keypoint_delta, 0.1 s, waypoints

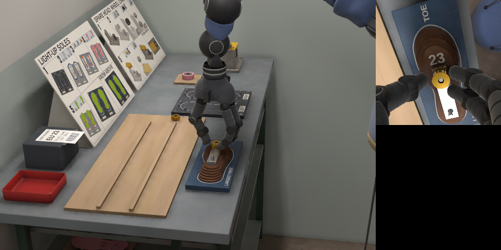R 54 712 1505, 0 100 0, 87 0 -50, 28, tips 0 -26 177, 15 25 178, -15 25 178. Camera 789, -1 41 91, 100 3 0

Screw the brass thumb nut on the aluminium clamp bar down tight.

R501500498498499480502499521t500502500i500500500m500500500
